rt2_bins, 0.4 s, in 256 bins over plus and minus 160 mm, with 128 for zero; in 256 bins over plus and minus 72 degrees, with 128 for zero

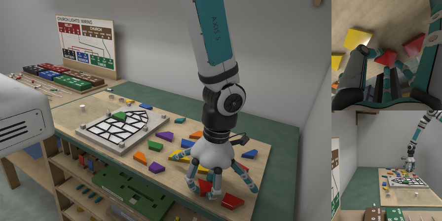R 421 -302 30, -1 0 -100, -100 -9 1, 43, tips 0 -29 146, 112 -36 129, 18 24 147, -17 24 147, -112 -37 129. Base. Camera 20 -423 438, 75 49 -44, 57 -82 5

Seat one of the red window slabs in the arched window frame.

0 128 128 126 128 128 128 201 128 128 127 126 129 130 128 128 127 128 128 127 131 129 131 128 128 128
